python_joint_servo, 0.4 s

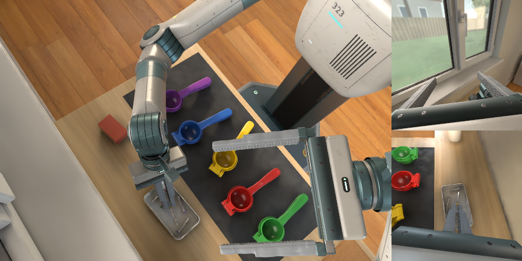R joints 57 14 -48 90 -116 90 -20, 668 41 28, 11 48 -87, 97 -23 0, 8. L joints 74 32 -26 127 -123 89 38, 637 116 443, 79 -54 -30, -55 -83 5, 128. Torso joints 637. Camera 746 114 876, -29 -21 -93, -79 60 11
right.servo_j([0.988, 0.243, -0.834, 1.577, -2.028, 1.567, -0.345])
right.gripper.move(0.008)
left.servo_j([1.284, 0.565, -0.461, 2.221, -2.151, 1.551, 0.665])
left.gripper.move(0.128)
torso.move(0.637)

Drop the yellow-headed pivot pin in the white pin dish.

right.servo_j([0.988, 0.243, -0.834, 1.577, -2.027, 1.568, -0.345])
right.gripper.move(0.012)
